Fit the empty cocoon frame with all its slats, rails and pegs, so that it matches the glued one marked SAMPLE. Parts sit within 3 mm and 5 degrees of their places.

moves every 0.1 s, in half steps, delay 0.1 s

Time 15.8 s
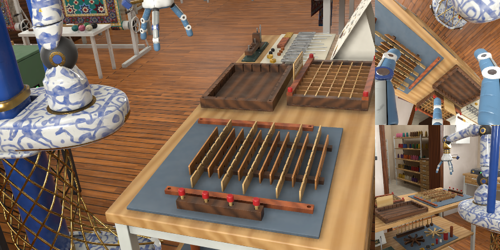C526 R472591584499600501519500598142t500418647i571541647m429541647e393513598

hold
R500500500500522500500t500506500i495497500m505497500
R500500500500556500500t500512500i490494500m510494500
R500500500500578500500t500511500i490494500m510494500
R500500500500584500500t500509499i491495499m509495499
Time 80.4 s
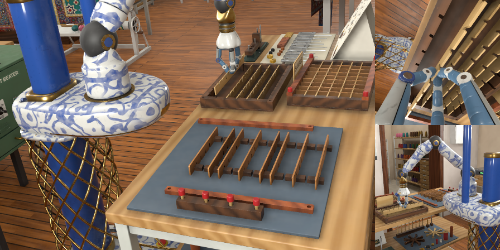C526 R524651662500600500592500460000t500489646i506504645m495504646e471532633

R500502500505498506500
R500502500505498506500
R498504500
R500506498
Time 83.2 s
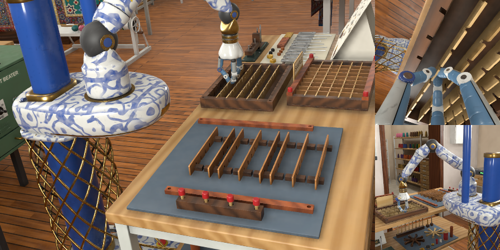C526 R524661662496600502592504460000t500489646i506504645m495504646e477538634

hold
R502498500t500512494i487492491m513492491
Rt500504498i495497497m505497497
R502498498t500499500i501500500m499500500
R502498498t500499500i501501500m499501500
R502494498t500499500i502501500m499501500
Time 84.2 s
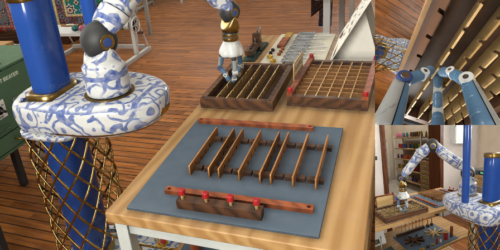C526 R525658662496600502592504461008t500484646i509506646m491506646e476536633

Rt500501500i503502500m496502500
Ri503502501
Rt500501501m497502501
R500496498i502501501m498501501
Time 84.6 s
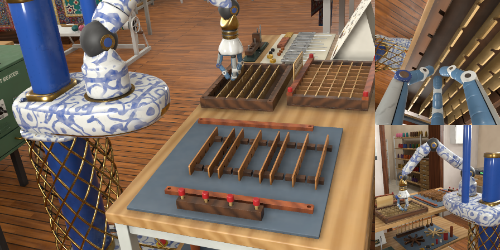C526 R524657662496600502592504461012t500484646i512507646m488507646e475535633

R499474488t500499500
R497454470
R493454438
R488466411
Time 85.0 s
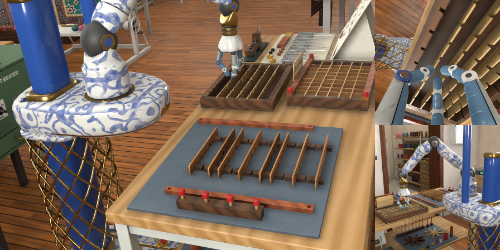C526 R524650657496600502592504461015t500484646i513508646m487508647e473529628

R487480395498500500500
R488490389
R488498387498500500500
R488500387
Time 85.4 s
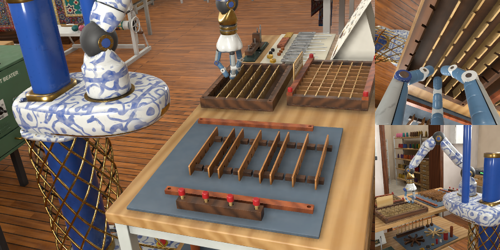C526 R522647639497600502592504460015t500484646i513508647m487508647e471524620

R486500387
R486500387498500500500
R486500387498500498500
R484500387
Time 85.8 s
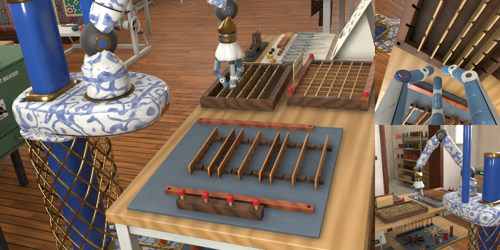C526 R519647612498600501592503461015t500484646i513508647m487508647e470519605

R484500387
R482500389498500500500
R478500387
R476500390498500498500
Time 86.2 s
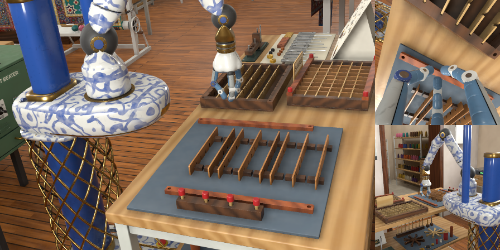C526 R515647588498600501592502461015t500484646i513508647m487508647e469517594

R472500388
R466500390
R455500396
R444502405
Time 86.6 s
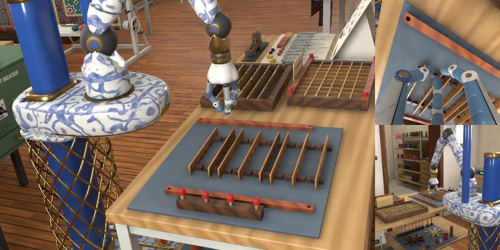C526 R509647565499600501592501461015t500484646i513508647m487508647e466516582

R441508417498500498500
R446518428
R459530449
R475536470
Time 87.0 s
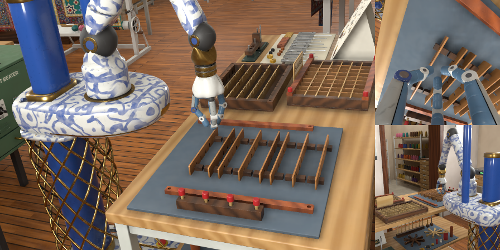C526 R498649550501600501592500461015t500484646i513508647m487508647e463516575

R489526487
R498510496
hold
hold
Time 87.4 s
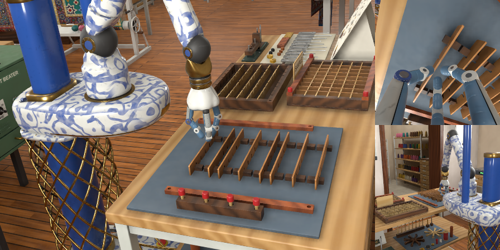C526 R495654546500600500592500461015t500484646i513508647m487508647e465518571

R500512500
R500522498
R500526498
R500524500
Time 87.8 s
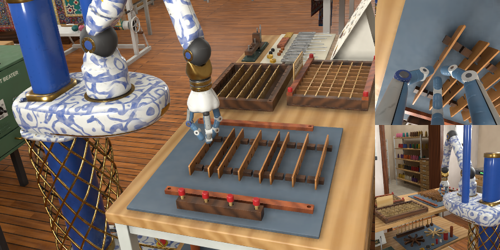C526 R495657545500600500592500461015t500484646i513508647m487508647e468521569

R500516502
hold
hold
Rt500502500i498498500m502498500
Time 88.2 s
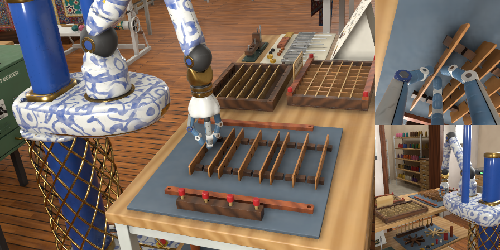C526 R495660546500600500592500461015t500484646i513508647m487508647e469522568

Rt500504500i496497500m504497500
Rt500504500
Rt500504500i495498500m505497500
Rt500504500i495498500m505497500
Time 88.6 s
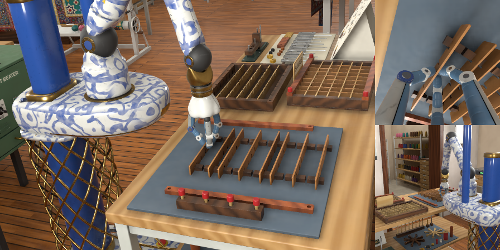C526 R495660546500600500592500461008t500487646i510506647m490506647e469522568

Rt500499500i495497500m505497500
Rt500501499i499498499m502498499
Rt500508496i493495494m508494494
Rt500515493i485491489m515491489
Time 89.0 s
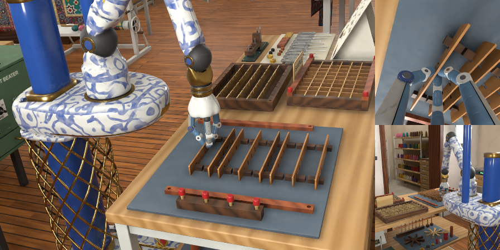C526 R495660546500600500592500461004t500487647i507504647m493504647e469522568

Rt500518491i481489486m518489486
hold
Rt500516491m518489486
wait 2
R500478500
R500454500
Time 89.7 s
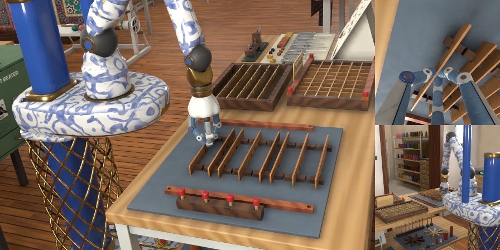C526 R495660546500600500592500461000t500489646i505504645m495504646e469522568

R505432506498496500500
R513426515498490500500
R533442533500480500500
R548464548500470502500
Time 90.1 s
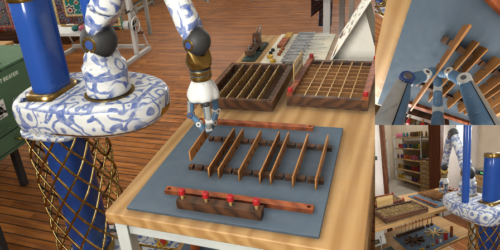C526 R496647547501600499593499464000t500490646i505504645m495504646e461515575

R555484557500464502500
R554492562500462500500
R542498565500462500500
R534500567500462500500
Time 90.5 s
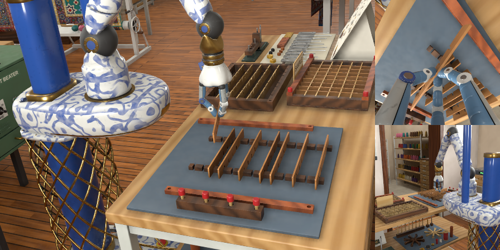C526 R507642558500600499599500487000t500490646i505504645m495504646e462514580

R526500570500462500500
R522500572502462500500
R519500575502460500500
R518500573500462500500
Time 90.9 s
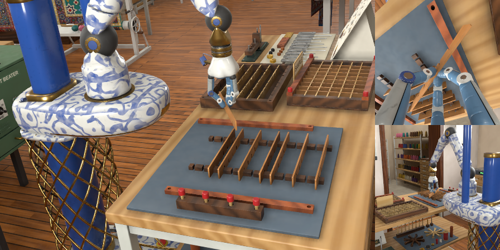C526 R513642573500600499599500515000t500490646i505504645m495504646e464515585

R516498573500462500500
R515498575502462500500
R514500573502462500500
R515500575500462500500
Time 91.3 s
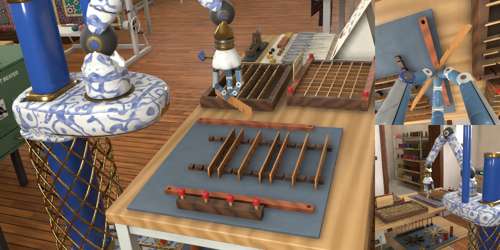C526 R517642590500600500589500545000t500490646i505504645m495504646e466515591

R513500575500462500500e509506531
R511500575500462500500
R513500575502462500500
R513500575502462500500
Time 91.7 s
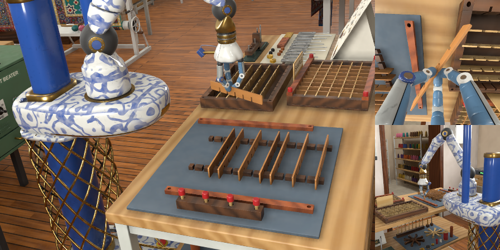C526 R519643604500600499576501565000t500489646i505504645m495504646e467516596

R512504573500462498500
R512508573500462498500
R512512565500468500500
R509518553502474500500
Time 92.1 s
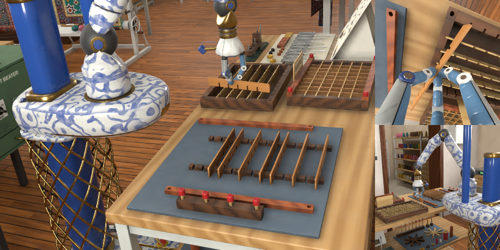C526 R522643620500600500555500584000t500489646i505504645m495504646e471519601

R505530538502480500500
R504538526500486500500
R503528512
hold
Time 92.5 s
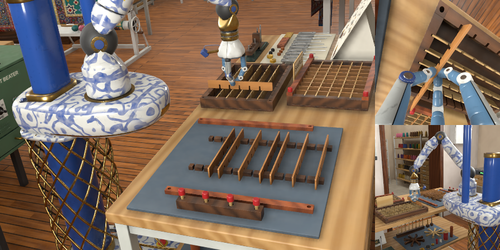C526 R523649629500600500541500591000t500489646i505504645m495504646e476524604

R498498498502500498500
hold
hold
R500500500498500502500
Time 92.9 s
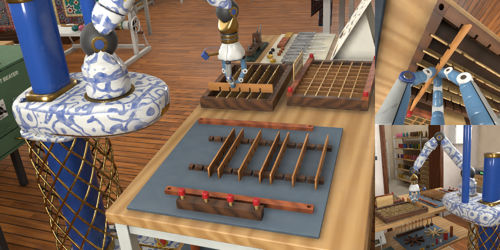C526 R523651629500600500540500592000t500489646i505504645m495504646e477524605

R498500500499498506500
R498502500499498506500
R498502498499498506500
R498504498498500504500
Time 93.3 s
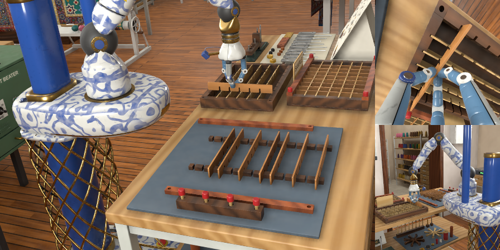C526 R523651629497600499539502592000t500489646i505504645m495504646e478525605

R498506498
R500506502500500502500
R502502504
R502500504500500500500
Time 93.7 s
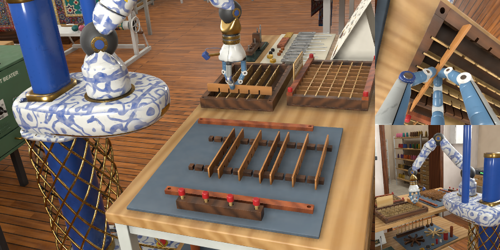C526 R522652629495600499539503592000t500489646i505504645m495504646e479526605

R502500504
R502504502500500496500
R502506500497500494500
R500504498
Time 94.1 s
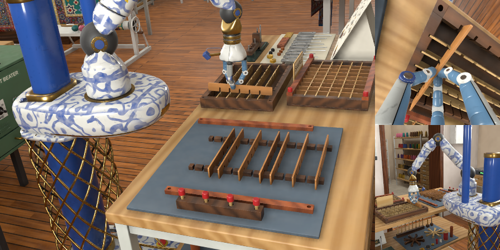C526 R523653630497600499539503592000t500489646i505504645m495504646e479526606

R500502496
R497502494500500498500
hold
hold
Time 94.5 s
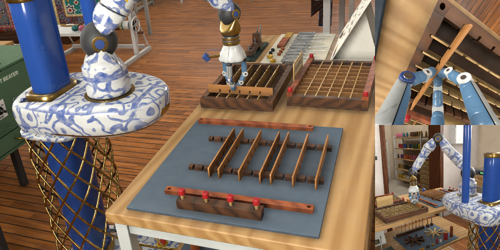C526 R523653629498600498539503592000t500489646i505504645m495504646e479526606

R500500502
R498504502
R498508502
hold
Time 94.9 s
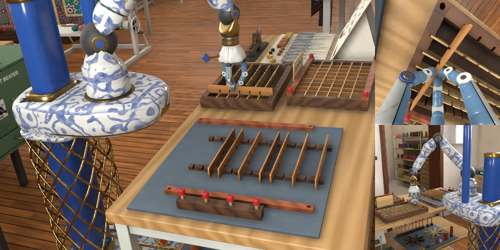C526 R523654629498600498539503592000t500489646i505504645m495504646e479526607

hold
R500500500
hold
R500502500
R500508500
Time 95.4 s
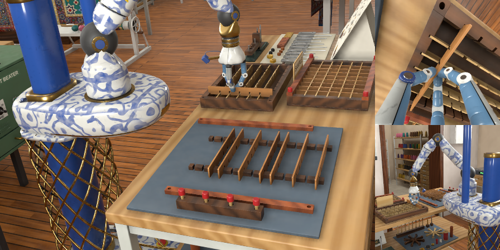C526 R523655629498600498539503592000t500489646i505504645m495504646e479527607

R500516500
R502520500
R500518500
R500510500
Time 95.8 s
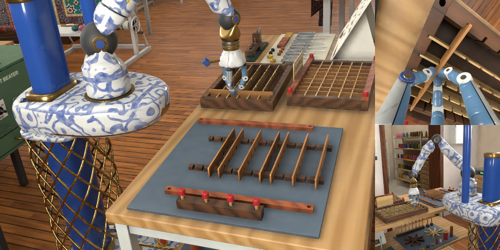C526 R523658629498600498539503592000t500489646i505504645m495504646e481528608

R500504500
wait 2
Rt500508496i491494494m510494494
R500500502t500501500i499500500m501500500
R500500504t500499500i501500500m499500500
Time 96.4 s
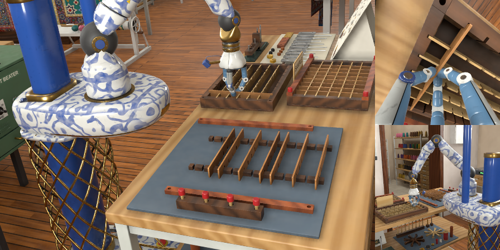C526 R523659629498600498539503592000t500489646i505504645m494504646e482529608

R500498504t500499500i502501500m499501500
R500494502t500499499i503501500m499501499
R500490502t500499499i503502500m499502499
R500484500t500498498i504502500m498502499
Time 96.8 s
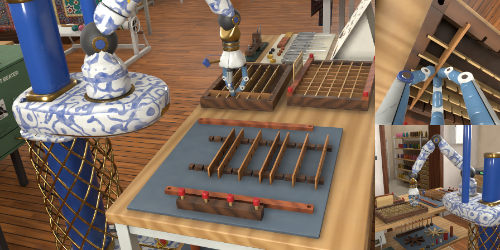C526 R523657630498600498539503592006t500485647i507505645m492505646e481529608

R500480498t500498499
R500484498i502501500
Rt500500501i503501501m497501501
Ri503501501m497501501
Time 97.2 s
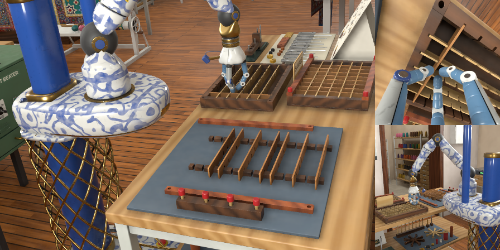C526 R523655630498600498539503592011t500483646i510507645m490507645e480527607

Ri503501501m497501501
R500496498i502501501
R497478486500508500500
R493462470500516500500
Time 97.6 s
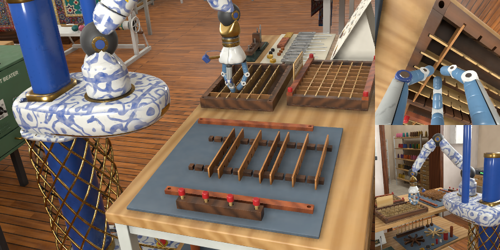C526 R523654629498600498540503592014t500484647i513508646m487508646e479527607

R490462451500524500500m499500500
R488474437500530500500i501500500
R488486429500534500500
R488492427500536500500
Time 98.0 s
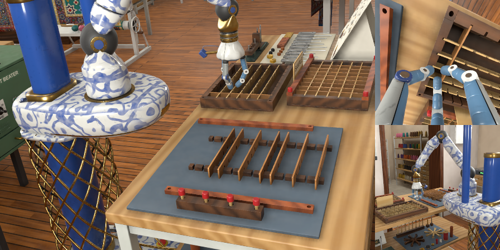C526 R521647619498600498556503583015t500484647i513508646m486508646e474521602

R487496425500538500500
R487498425500538500500
R487500425500538500500
R485500425500538500500
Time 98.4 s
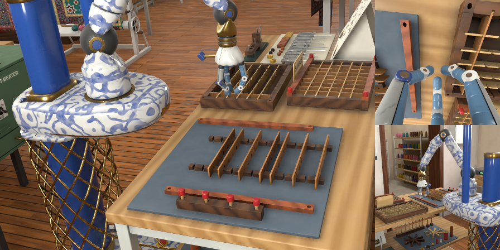C526 R518646601498600499579502561016t500484647i514508646m486508646e470518594

R486500427500538500500
R488500427500538500500
R487500425500538500500
R487500425500536500500
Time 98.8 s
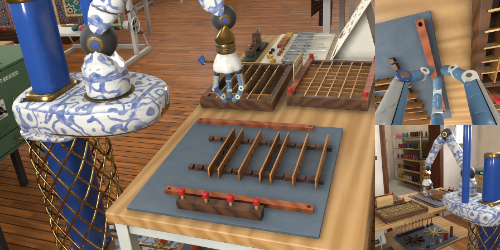C526 R516646587498600500591502540016t500484647i514508646m486508646e469517590

R485500425500538500500
R485500425500538498500
R485498425498538498500
R487498425498536500500
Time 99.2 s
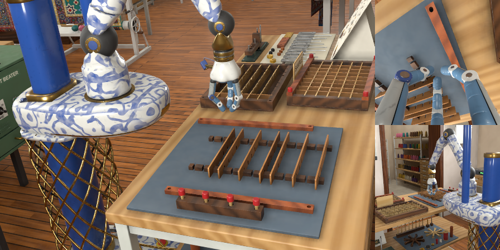C526 R513647571499600500599501514016t500484647i514508646m486508646e467517584

R487500425500536500500
R488502427500538500500
R485504425500538500500
R488506427500536498500
